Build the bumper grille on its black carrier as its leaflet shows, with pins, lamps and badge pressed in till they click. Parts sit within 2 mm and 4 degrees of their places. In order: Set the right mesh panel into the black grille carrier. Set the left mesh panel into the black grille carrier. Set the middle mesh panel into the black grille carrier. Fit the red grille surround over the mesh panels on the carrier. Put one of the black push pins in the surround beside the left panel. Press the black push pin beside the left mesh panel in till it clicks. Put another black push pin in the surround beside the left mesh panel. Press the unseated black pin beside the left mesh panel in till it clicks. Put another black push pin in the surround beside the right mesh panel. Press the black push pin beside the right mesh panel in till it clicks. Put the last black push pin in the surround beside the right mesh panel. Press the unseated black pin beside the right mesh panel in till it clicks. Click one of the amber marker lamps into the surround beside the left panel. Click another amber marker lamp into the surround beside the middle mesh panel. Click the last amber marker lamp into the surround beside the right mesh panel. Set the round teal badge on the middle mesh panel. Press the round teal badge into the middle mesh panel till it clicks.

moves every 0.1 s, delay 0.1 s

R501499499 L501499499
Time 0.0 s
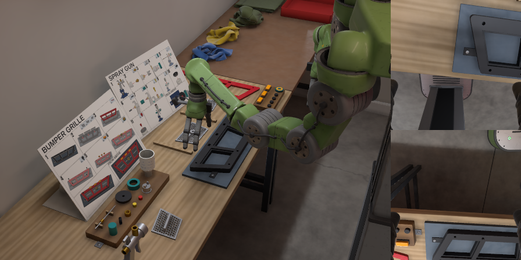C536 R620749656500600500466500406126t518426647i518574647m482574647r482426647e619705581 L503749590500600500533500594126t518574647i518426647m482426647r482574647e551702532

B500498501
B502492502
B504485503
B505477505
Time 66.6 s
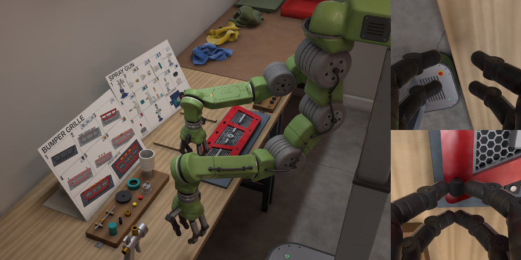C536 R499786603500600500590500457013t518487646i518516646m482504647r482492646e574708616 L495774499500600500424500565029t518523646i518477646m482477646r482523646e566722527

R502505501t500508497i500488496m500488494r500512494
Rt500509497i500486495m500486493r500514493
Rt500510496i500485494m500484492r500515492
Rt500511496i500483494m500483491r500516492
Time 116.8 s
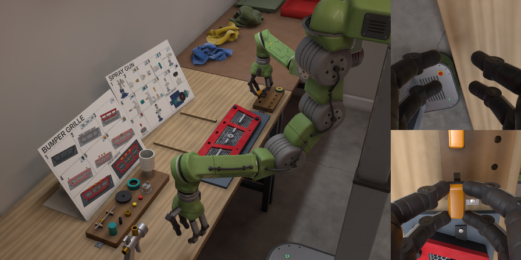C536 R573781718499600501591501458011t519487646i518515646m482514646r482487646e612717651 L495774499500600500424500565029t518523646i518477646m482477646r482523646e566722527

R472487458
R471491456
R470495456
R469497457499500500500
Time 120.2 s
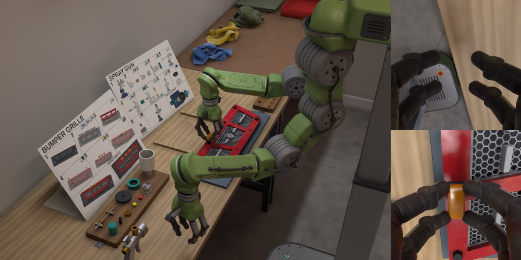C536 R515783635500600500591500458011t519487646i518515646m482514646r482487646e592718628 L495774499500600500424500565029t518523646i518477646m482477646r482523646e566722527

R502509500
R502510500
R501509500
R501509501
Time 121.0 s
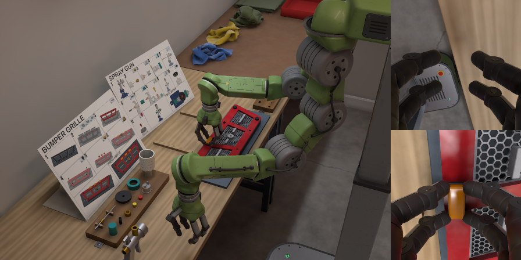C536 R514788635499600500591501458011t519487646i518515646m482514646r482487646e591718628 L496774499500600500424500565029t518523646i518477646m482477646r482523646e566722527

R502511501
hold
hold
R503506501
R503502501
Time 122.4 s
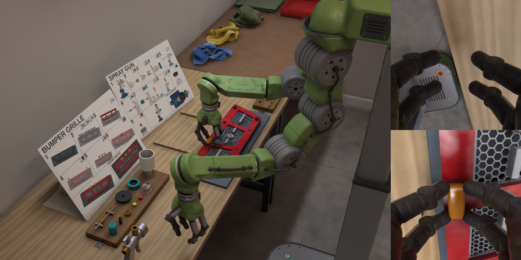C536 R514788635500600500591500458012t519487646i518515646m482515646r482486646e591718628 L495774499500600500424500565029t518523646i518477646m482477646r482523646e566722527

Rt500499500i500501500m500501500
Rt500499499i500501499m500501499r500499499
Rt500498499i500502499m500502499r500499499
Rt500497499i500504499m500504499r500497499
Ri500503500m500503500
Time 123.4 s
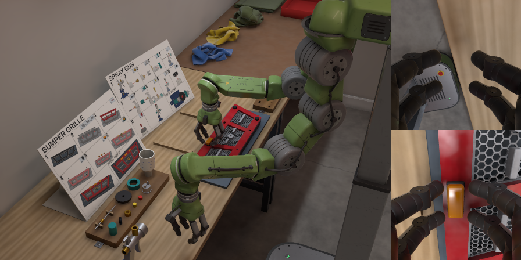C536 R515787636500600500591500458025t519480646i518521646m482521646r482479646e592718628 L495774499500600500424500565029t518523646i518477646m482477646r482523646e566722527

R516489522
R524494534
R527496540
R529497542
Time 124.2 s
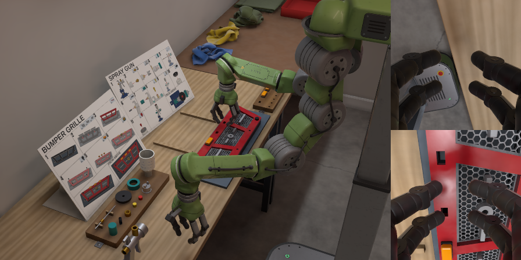C536 R533781663500600499591500458026t519479646i518521646m482521646r482479647e605720634 L495774499500600500424500565029t518523646i518477646m482477646r482523646e566722527

R529500543
R530500543e507495509 Le500501500
R530500542
R529500542
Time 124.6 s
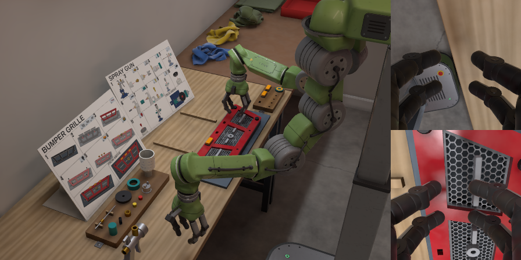C536 R546781681500600499591500458026t519478646i518521646m482521646r482479647e609720638 L495774499500600500424500565029t518523646i518477646m482477646r482523646e566722527

R529499543
R529500543
R529500542
R530501542
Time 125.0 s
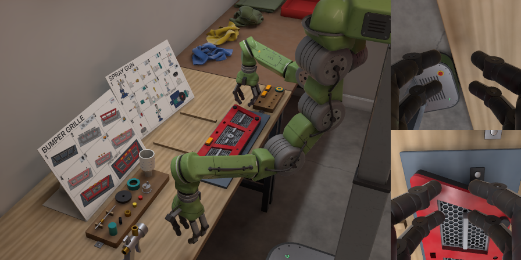C536 R558781700500600499591500458026t519478646i518521646m482521646r482479647e610718644 L495774499500600500424500565029t518523646i518477646m482477646r482523646e566722527

R530501542
R529501542
R529502543
R528504540
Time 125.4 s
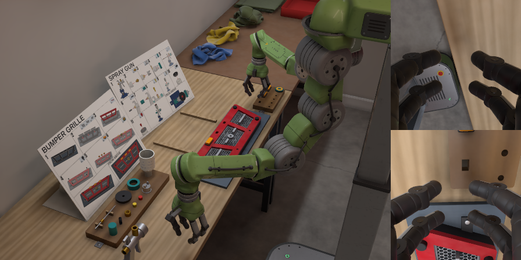C536 R571782719500600499591500458026t519478646i518521646m482521646r482479647e610716653 L495774499500600500424500565029t518523646i518477646m482477646r482523646e566722527

R524505534
R518507525
R510510514
R504509505
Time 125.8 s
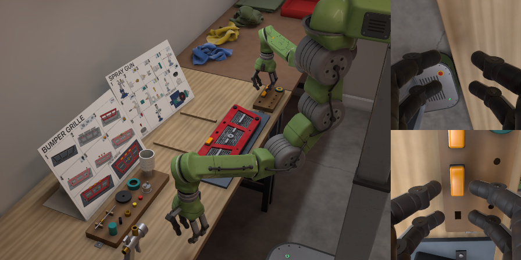C536 R580784733500600499591499458026t519478646i518521646m482521646r482479647e611713664 L495774499500600500424500565029t518523646i518477646m482477646r482523646e566722527

hold
hold
R500500499
R501500499
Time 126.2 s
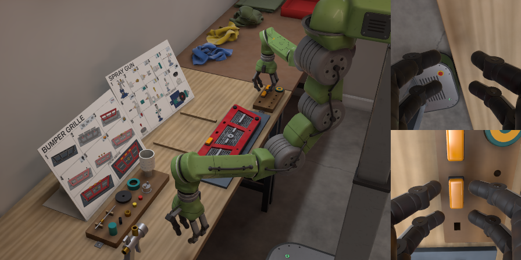C536 R582787735500600499591499458026t519478646i518521646m482521646r482479647e611713665 L495774499500600500424500565029t518523646i518477646m482477646r482523646e566722527

R501503499
R501509498501501501500
R501513498
R501512499
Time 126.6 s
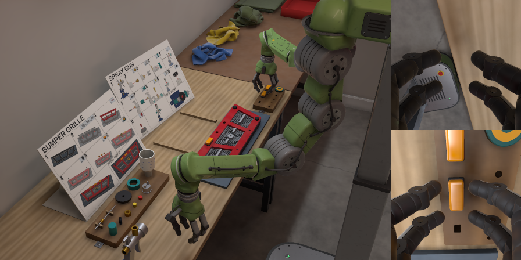C536 R582790735500600500590500457026t519478646i518521646m482521646r482479647e611713665 L495774499500600500424500565029t518523646i518477646m482477646r482523646e566722527

R500508499
hold
hold
hold
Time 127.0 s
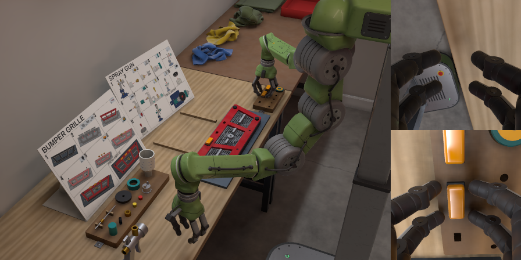C536 R582793735500600500590500457026t519478646i518521646m482521646r482479647e611714665 L495774499500600500424500565029t518523646i518477646m482477646r482523646e566722527

hold
hold
R501499499
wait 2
Rt500502500i500498500m500498500r500503500
Rt500504500i500496500m500496500r500505500
Ri500496500m500496500
Rt500504500i500496500m500496500r500505500
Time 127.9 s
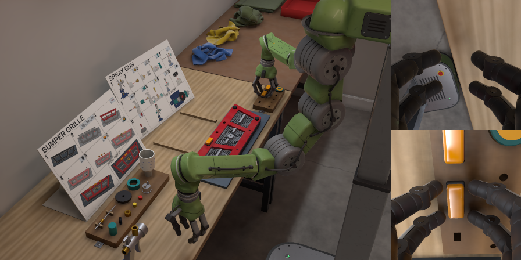C536 R582793735500600500590501457023t519480646i518519646m482519646r482481647e611714665 L495774499500600500424500565029t518523646i518477646m482477646r482523646e566722527

Rt499504500i500496500m500495500r500505500
Rt499504500i500496500r500505500
Rt499500500i500499500m500499500r500502500
Rt500509496i500486494m500485494r500515493
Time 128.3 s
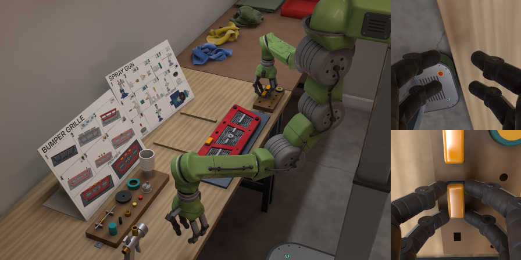C536 R582793735500600500590501457015t518484647i518516647m482516647r482485647e611714665 L495774499500600500424500565029t518523646i518477646m482477646r482523646e566722527

Rt500518491i500473486m500472486r500528485
Rt501525487i500466480m500464479r500536478
Rr500534479
R501495499t500523488
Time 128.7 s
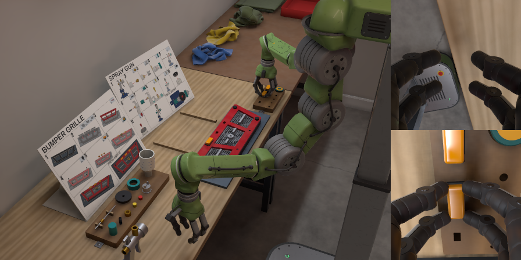C536 R582793735500600500590501457011t519486645i518514646m482514646r482487646e611714665 L495774499500600500424500565029t518523646i518477646m482477646r482523646e566722527

R501490499
R501485499
R500482499
R498478496
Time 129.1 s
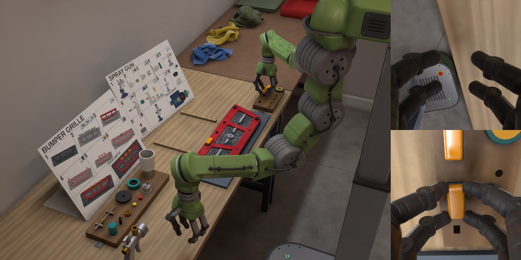C536 R582789735499600501590501457011t518486645i518514646m482515646r482487646e611714664 L495774499500600500424500565029t518523646i518477646m482477646r482523646e566722527

R495476491
R486478479
R477483467
R472488460
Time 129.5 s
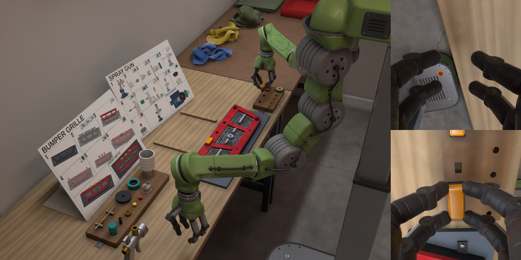C536 R577779728499600501590501457011t518486645i518514646m482515646r482487646e612714660 L495774499500600500424500565029t518523646i518477646m482477646r482523646e566722527

R471491458
R470494457
R470496458
R471497458
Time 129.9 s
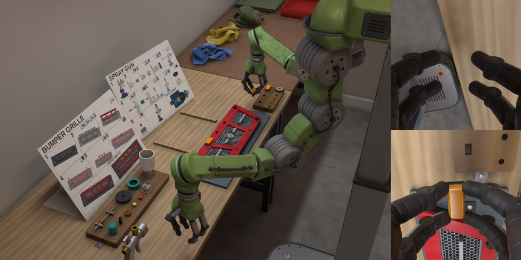C536 R564776710500600501590501457011t518486645i518514646m482515646r482487646e611716649 L495774499500600500424500565029t518523646i518477646m482477646r482523646e566722527

R471498458499500500500
R471499457
R471499458
R471500458
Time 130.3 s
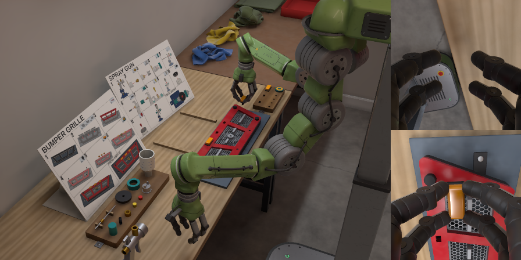C536 R553775694500600501590500457011t518486645i518514646m482515646r482487646e609717641 L495774499500600500424500565029t518523646i518477646m482477646r482523646e566722527

R471500458
R471499458
R470499458
R471501458
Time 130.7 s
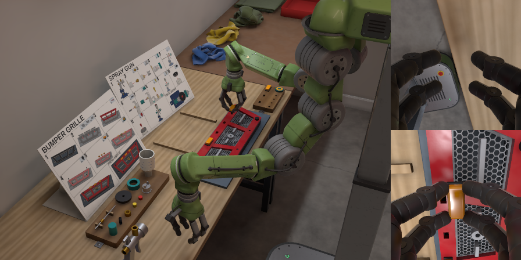C536 R538775673500600501590500457011t518486645i518514646m482515646r482487646e606718637 L495774499500600500424500565029t518523646i518477646m482477646r482523646e566722527

R472502460
R475503464
R479505470
R488509482
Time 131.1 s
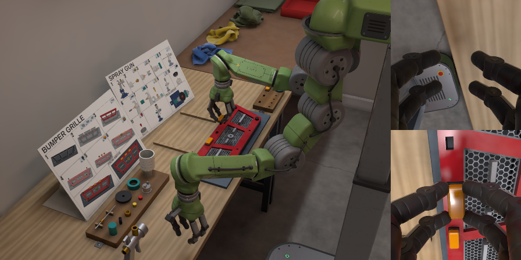C536 R526776657500600501590500457011t518486645i518514646m482515646r482487646e600718633 L495774499500600500424500565029t518523646i518477646m482477646r482523646e566722527

R496512492
R500508498
hold
hold
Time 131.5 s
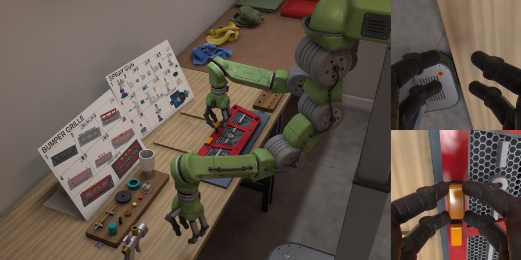C536 R523780653500600501590500457011t518486645i518514646m482515646r482487646e598718632 L495774499500600500424500565029t518523646i518477646m482477646r482523646e566722527

R501499501499500500500
hold
R501500500
Ri499467481m499465479r499533481
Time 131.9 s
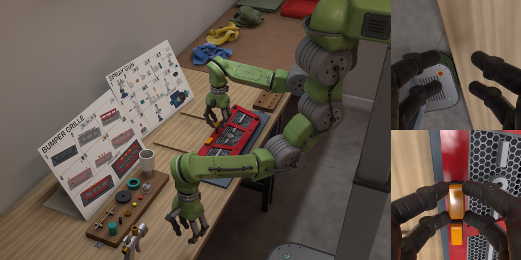C536 R523780653500600500590500457011t518486645i518514646m482515646r482487646e598718633 L495774499500600500424500565029t518523646i518477646m482477646r482523646e566722527

R501503501
R501507502500501500500
R501508501
R501507501
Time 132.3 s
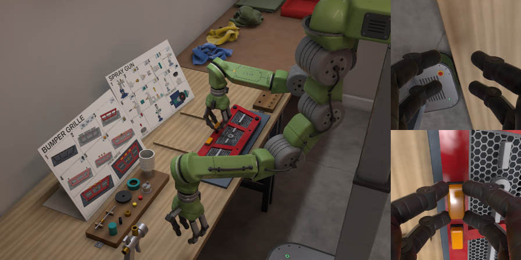C536 R523782653501600500590499456011t518486645i518514646m482514646r482487646e597718633 L495774499500600500424500565029t518523646i518477646m482477646r482523646e566722527

R501508500
R501509500
R501509500t501522489i499467481m499465479r499534481
R501510500i499467481m499465479r499534481
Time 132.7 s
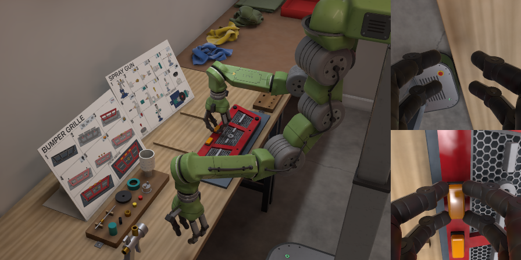C536 R523786653501600500590499456011t518486645i518514646m482514646r482487646e597719633 L495774499500600500424500565029t518523646i518477646m482477646r482523646e566722527

R501509500i499467481m499465479r499534481
R502509500i499467481m499465479r499534480
R502511500
R502513500500500500500t499522488m500466481
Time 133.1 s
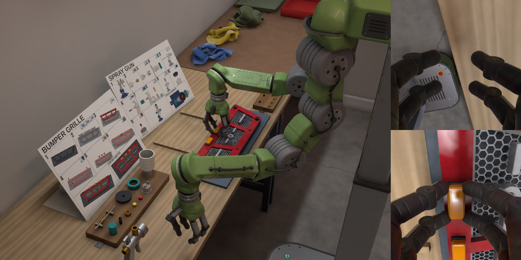C536 R523788653500600500590500456011t519487645i518514645m482514646r482487646e597719633 L496774499500600500424500565029t518523646i518477646m482477646r482523646e566722527

hold
R502512500
hold
hold
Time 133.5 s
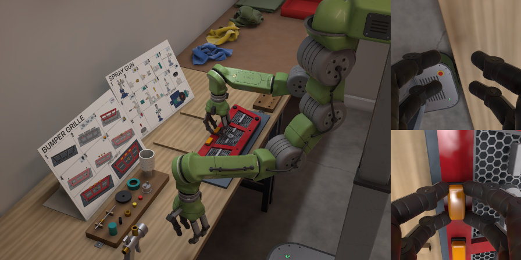C536 R523789653499600500590501456011t518487645i518514645m482515646r482487645e597720633 L496774499500600500424500565029t518523646i518477646m482477646r482523646e566722527

R502507500500500499500
R502503500
R502500500
R502498500
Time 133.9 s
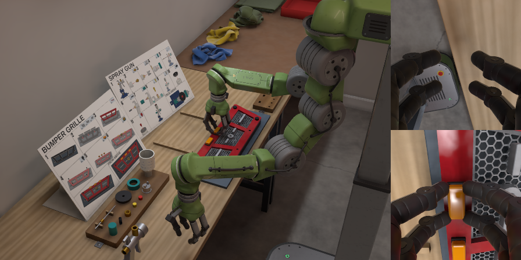C536 R523788653500600500590500456011t518487645i518514645m482514646r482487645e597720633 L495774499500600500424500565029t518523646i518477646m482477646r482523646e566722527

hold
hold
hold
hold
